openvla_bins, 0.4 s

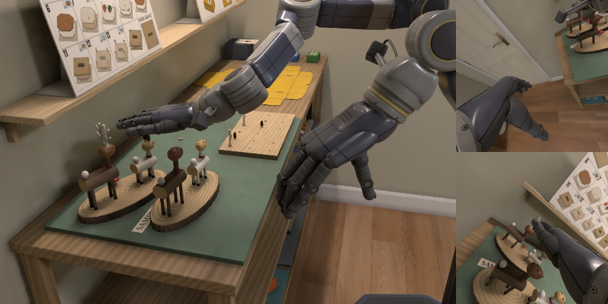R -138 4 918, -30 78 55, -87 -46 17, 30, tips 56 104 74, 27 144 97, 4 154 102, -18 144 98, -40 123 85. L 135 60 605, 4 89 46, 99 -9 9, 96, tips 15 12 123, 21 -106 124, 4 -106 125, -13 -107 122, -28 -104 102. Base. Camera 565, -3 -89 -45

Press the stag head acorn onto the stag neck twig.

129 159 143 136 117 145 81 128 128 128 128 128 128 128 128 128 128 128 128 128 128 128 128 128 128 128 128 128 255 128 128 128 128 128 128 128 128 128 128 128 128 128 128 128 128 128 128
